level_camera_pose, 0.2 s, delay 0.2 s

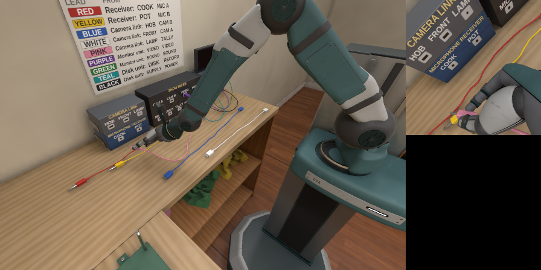R -239 454 513, -85 37 -37, -11 57 82, 1, tips 16 35 125, 16 58 125, 7 45 65. Base. Camera 540, 0 62 79, 100 0 0
R440613378415537463489557582001t500500500i500500500m500500500 B500500500

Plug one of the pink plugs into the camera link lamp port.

R442610394407532479510573567000t502511496i502488496m500500499
